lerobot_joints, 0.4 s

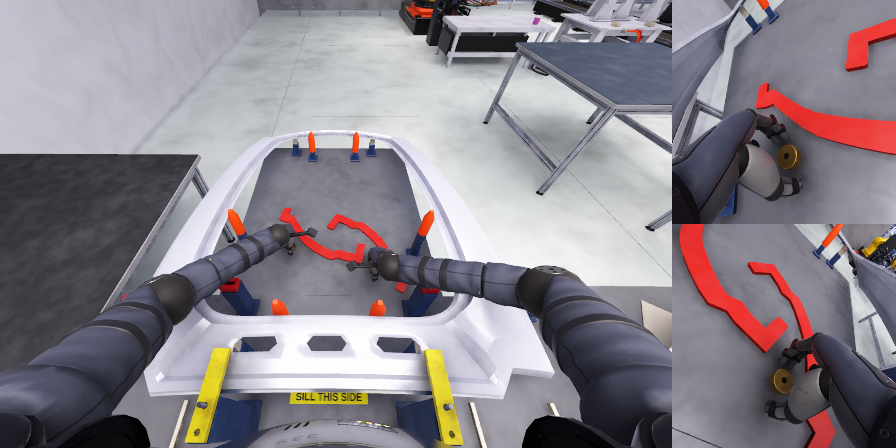R joints 52 28 -97 78 15 -49 87, 552 -129 19, -1 0 -100, 100 0 -1, 52, tips 15 13 125, 23 80 126, 6 80 125, -10 40 66, -21 39 59. L joints 46 18 -70 51 18 -44 63, 652 172 20, -1 0 -100, -99 -17 0, 52, tips 15 -13 124, 24 -80 125, 6 -81 125, -10 -40 66, -21 -39 60. Torso joints 786. Base. Head 0 50. Camera 127 0 773, 64 0 -77, 0 -100 0
{"right_j1.pos": 51.6, "right_j2.pos": 28.5, "right_j3.pos": -97.1, "right_j4.pos": 78.0, "right_j5.pos": 15.2, "right_j6.pos": -49.1, "right_j7.pos": 86.5, "right_grip.pos": 55, "right_thumb_x.pos": 15.5, "right_thumb_y.pos": 12.8, "right_thumb_z.pos": 125.0, "right_index_x.pos": 23.5, "right_index_y.pos": 80.2, "right_index_z.pos": 125.6, "right_middle_x.pos": 6.2, "right_middle_y.pos": 80.4, "right_middle_z.pos": 125.4, "right_ring_x.pos": -9.8, "right_ring_y.pos": 39.8, "right_ring_z.pos": 66.3, "right_little_x.pos": -20.9, "right_little_y.pos": 38.8, "right_little_z.pos": 59.4, "left_j1.pos": 45.5, "left_j2.pos": 17.9, "left_j3.pos": -70.1, "left_j4.pos": 51.1, "left_j5.pos": 18.3, "left_j6.pos": -44.3, "left_j7.pos": 63.4, "left_grip.pos": 55, "left_thumb_x.pos": 15.2, "left_thumb_y.pos": -13.1, "left_thumb_z.pos": 124.5, "left_index_x.pos": 23.5, "left_index_y.pos": -80.4, "left_index_z.pos": 125.4, "left_middle_x.pos": 6.0, "left_middle_y.pos": -80.7, "left_middle_z.pos": 125.4, "left_ring_x.pos": -10.1, "left_ring_y.pos": -40.1, "left_ring_z.pos": 66.3, "left_little_x.pos": -21.3, "left_little_y.pos": -39.0, "left_little_z.pos": 59.8, "t1.pos": 786.1, "forward.pos": 0.0, "left.pos": 0.0, "turn_left.pos": 0.0, "pan.pos": 0.1, "tilt.pos": 50.1}

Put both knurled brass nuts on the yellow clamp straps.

{"right_j1.pos": 51.5, "right_j2.pos": 28.4, "right_j3.pos": -97.1, "right_j4.pos": 77.9, "right_j5.pos": 15.0, "right_j6.pos": -49.1, "right_j7.pos": 86.6, "right_grip.pos": 46, "right_thumb_x.pos": 15.5, "right_thumb_y.pos": 16.8, "right_thumb_z.pos": 125.0, "right_index_x.pos": 23.5, "right_index_y.pos": 75.2, "right_index_z.pos": 125.6, "right_middle_x.pos": 6.2, "right_middle_y.pos": 75.4, "right_middle_z.pos": 125.3, "right_ring_x.pos": -9.8, "right_ring_y.pos": 39.9, "right_ring_z.pos": 66.4, "right_little_x.pos": -20.6, "right_little_y.pos": 38.8, "right_little_z.pos": 59.4, "left_j1.pos": 45.5, "left_j2.pos": 17.8, "left_j3.pos": -70.1, "left_j4.pos": 50.8, "left_j5.pos": 18.2, "left_j6.pos": -44.1, "left_j7.pos": 63.5, "left_grip.pos": 45, "left_thumb_x.pos": 15.2, "left_thumb_y.pos": -18.1, "left_thumb_z.pos": 124.5, "left_index_x.pos": 23.5, "left_index_y.pos": -75.4, "left_index_z.pos": 125.4, "left_middle_x.pos": 6.0, "left_middle_y.pos": -75.7, "left_middle_z.pos": 125.4, "left_ring_x.pos": -10.2, "left_ring_y.pos": -39.5, "left_ring_z.pos": 66.0, "left_little_x.pos": -21.0, "left_little_y.pos": -39.0, "left_little_z.pos": 59.9, "t1.pos": 786.1, "forward.pos": 0.1, "left.pos": 0.0, "turn_left.pos": 0.0, "pan.pos": 0.1, "tilt.pos": 50.1}
